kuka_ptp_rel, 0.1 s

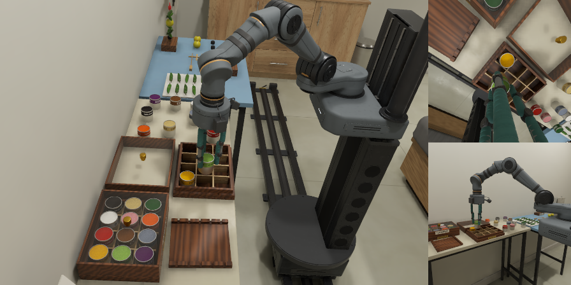R joints -27 -13 42 78 -20 70 -64, 541 346 116, 1 -1 -100, 99 -10 1, 43. Torso joints 733. Base. Camera 560 1183 802, -4 -80 -60, -100 -1 7

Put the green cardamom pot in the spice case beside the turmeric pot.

PTP_REL {A1 -0.22, A2 -0.08, A3 0.51, A4 -0.18, A5 0.10, A6 -0.41, A7 0.46}
GRIP(39.6)
